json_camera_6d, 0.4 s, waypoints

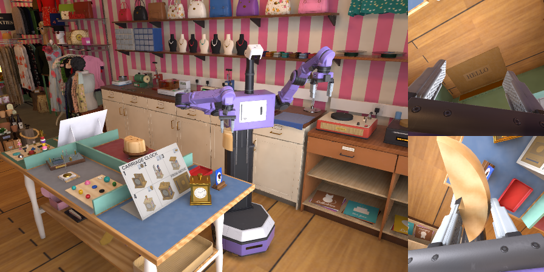R 133 -33 1711, 2 94 35, -100 2 2, 47. L 640 -226 1635, 2 94 35, 97 -10 23, 94. Base. Camera 934, -2 -94 -35
{"right": {"position": [0.133, -0.033, 1.711], "rotation": [-0.012, 0.347, -0.938, -1.000, 0.015, 0.019], "gripper": 0.047}, "left": {"position": [0.640, -0.226, 1.635], "rotation": [-0.249, -0.332, 0.910, 0.968, -0.105, 0.227], "gripper": 0.094}, "base": [0.000, 0.000, 0.000]}

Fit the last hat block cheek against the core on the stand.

{"right": {"position": [0.133, -0.034, 1.711], "rotation": [-0.012, 0.345, -0.939, -1.000, 0.015, 0.019], "gripper": 0.037}, "left": {"position": [0.640, -0.227, 1.636], "rotation": [-0.249, -0.330, 0.910, 0.968, -0.104, 0.227], "gripper": 0.094}, "base": [0.010, -0.001, -0.262]}
